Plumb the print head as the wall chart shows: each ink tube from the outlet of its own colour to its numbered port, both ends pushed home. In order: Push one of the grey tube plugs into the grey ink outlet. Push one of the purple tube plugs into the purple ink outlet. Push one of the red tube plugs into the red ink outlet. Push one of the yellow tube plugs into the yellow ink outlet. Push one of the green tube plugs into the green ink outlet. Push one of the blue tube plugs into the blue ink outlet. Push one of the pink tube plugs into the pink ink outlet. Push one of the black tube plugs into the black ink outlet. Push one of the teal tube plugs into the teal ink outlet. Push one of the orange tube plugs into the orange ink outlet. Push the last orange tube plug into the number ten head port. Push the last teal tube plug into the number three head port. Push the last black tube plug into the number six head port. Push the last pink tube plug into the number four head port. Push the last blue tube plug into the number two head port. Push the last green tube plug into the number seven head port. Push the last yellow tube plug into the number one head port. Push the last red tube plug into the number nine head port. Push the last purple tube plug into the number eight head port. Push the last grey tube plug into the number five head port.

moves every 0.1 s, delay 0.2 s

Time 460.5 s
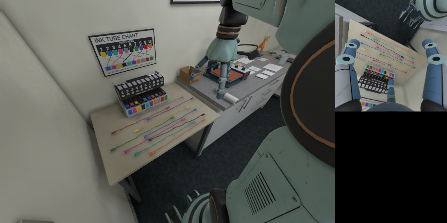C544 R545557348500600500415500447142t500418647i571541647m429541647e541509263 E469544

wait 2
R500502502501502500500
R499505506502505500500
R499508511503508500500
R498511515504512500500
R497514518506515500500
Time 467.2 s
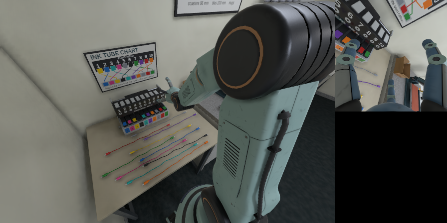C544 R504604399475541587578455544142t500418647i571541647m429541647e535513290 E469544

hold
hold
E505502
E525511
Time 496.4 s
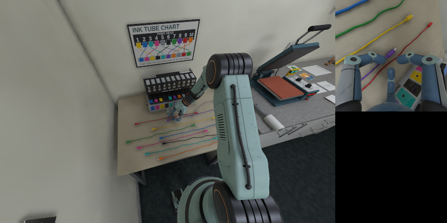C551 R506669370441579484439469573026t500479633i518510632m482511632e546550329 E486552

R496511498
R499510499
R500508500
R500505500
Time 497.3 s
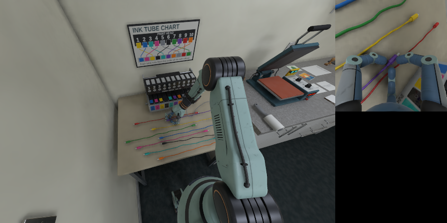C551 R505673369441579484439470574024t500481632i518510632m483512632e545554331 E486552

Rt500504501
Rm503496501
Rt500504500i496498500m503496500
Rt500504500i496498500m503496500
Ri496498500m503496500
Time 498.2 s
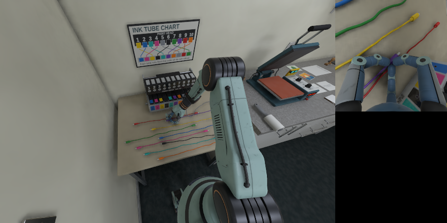C551 R505674369441579484439470573007t500489633i511506633m491507633e545554331 E486552

Ri494496496m505496496
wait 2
R499500500
R499496500
R499492500
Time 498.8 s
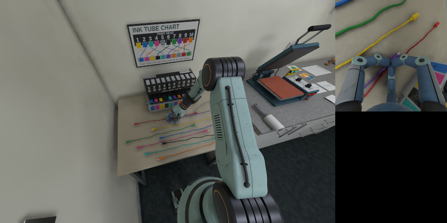C551 R505674369441579484439469573005t500489633i508505631m491506632e545554331 E486552

R499489500t500505497i497498499m506496496
R500486500i497499499m506495496
R500483500t500505497
R500483500t500506496i496498497m507494494
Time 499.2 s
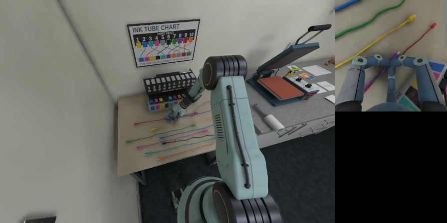C551 R505670369441579484439469573002t500490632i506503630m492506632e545550329 E486552

R500485500t500507496i495497497m508494493
R500491500i494497496m509493493
Rt500508495m510493492
Ri493496495m510492492
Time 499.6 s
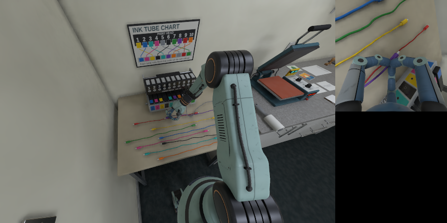C551 R505663369441579484439469573001t500490632i505503630m492506633e545546326 E486552

hold
R500499500
R501493500500502500500
R501488501500505500500
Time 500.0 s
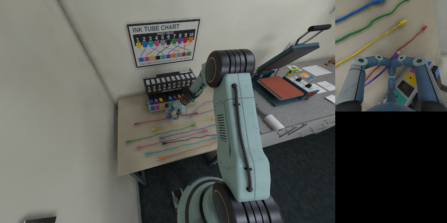C551 R505662369441579484439469574001t500491633i505503630m492507633e545546326 E486552

R501488501500509501500
R502490501500513501500
R504491502500516501500
R505492504500517501500
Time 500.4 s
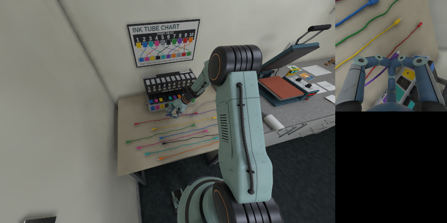C551 R506658370438578492450469581001t500491633i505503630m492506633e547541322 E486552

R506494504500518501500
R508497505500518501500
R509499505500518501500
R509502505500519501500
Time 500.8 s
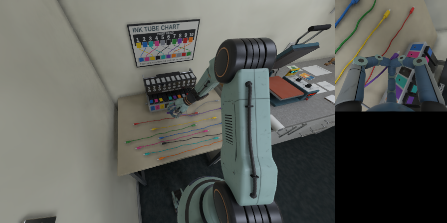C551 R508655372437577509474468591001t500491633i505503630m492506633e548536318 E486552

R508503505501519501500
R508503505501518501500
R509504505501518501500
R509504504501518501500
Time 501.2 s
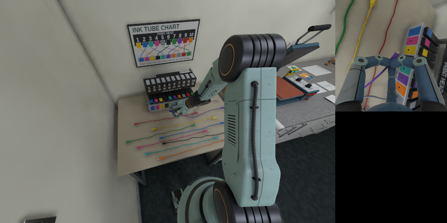C551 R512656375441576527501468595001t500491633i505503630m492506633e549534316 E486552

R508505504501518501500
R507505505501518501500
R507505505501519500500
R508505504501519500500
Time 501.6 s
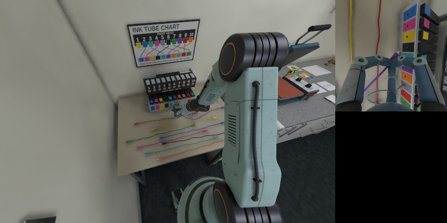C551 R516659377449575543527467590001t500491633i505503630m492506633e548533315 E486552

R507506504501518501500t500509494i492495494m512491490
R507506506501519501500t500508495i493496495m511492491
R506505507501519500500
R504506507501518500500t500509494i492495494
